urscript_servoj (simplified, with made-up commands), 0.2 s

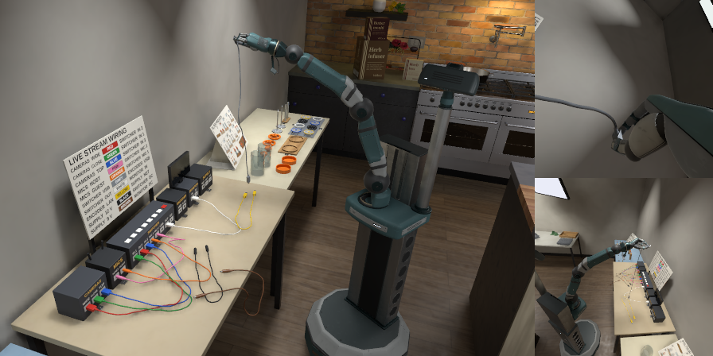R joints 49 12 49 13 -58, 462 -493 1690, 18 -98 -8, 82 10 57, 3, tips 15 34 124, 16 59 125, 7 44 63. Torso joints 647. Base. Camera 1528 980 2043, -57 -67 -48, -77 63 3
servoj([0.8537, 0.2173, 0.8539, 0.2208, -1.0190])
rq_move(247)
set_thumb([0.015, 0.034, 0.124])
set_index([0.016, 0.059, 0.125])
set_middle([0.007, 0.044, 0.063])
set_torso([0.647])
set_base([0.000, 0.000, 0.0000])

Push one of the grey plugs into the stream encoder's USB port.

servoj([0.7767, 0.2183, 0.8525, 0.2226, -1.0195])
rq_move(255)
set_thumb([0.018, 0.059, 0.113])
set_index([0.021, 0.036, 0.114])
set_base([0.000, 0.000, 0.0004])
